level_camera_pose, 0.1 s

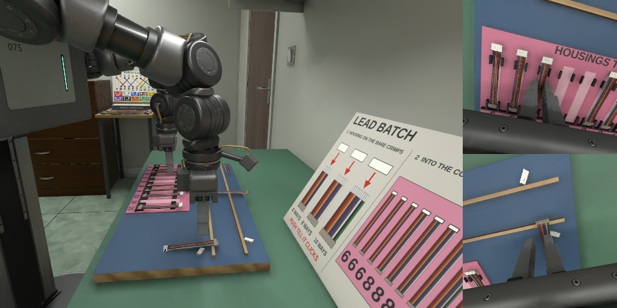R -48 277 460, 0 100 0, 13 0 -99, 15. L -193 298 839, 2 100 0, 13 0 -99, 9. Camera 339, 1 28 96, 100 -2 0
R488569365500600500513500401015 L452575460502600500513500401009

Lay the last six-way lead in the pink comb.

L452576460502600500513500401000
